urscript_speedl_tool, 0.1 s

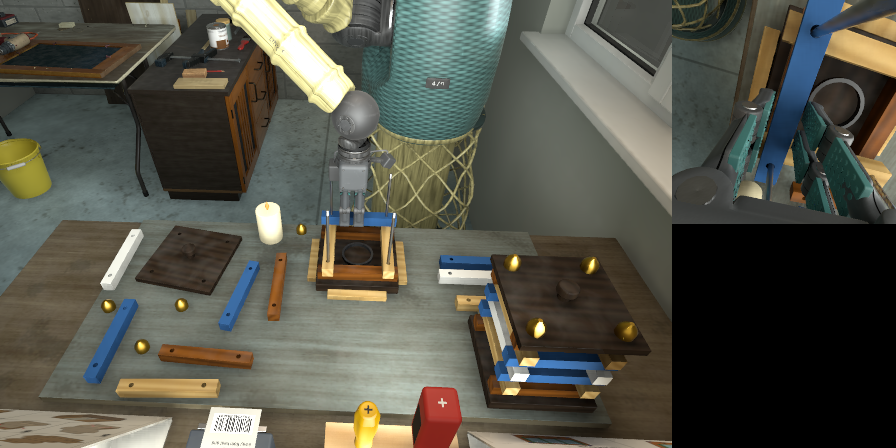R 36 584 687, 0 100 0, -5 0 -100, 29. Base. Camera 1514, 0 67 74, 100 0 0

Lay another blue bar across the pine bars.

speedl(in_tool([-0.001, 0.001, -0.150, 0.00, 0.00, 0.00]), a=5)
rq_move(179)
set_base([0.000, 0.000, 0.00])
